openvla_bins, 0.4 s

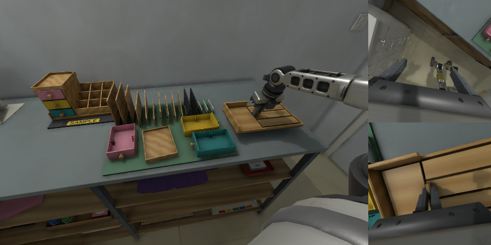R 334 -46 694, -4 55 83, 99 -11 12, 8. L -474 102 171, 0 75 66, 87 -33 37, 110. Base. Head -30 41. Camera 1347, 0 -75 -66

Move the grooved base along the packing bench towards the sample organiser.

128 85 91 128 128 128 0 128 128 128 128 128 128 255 128 128 128 128 128
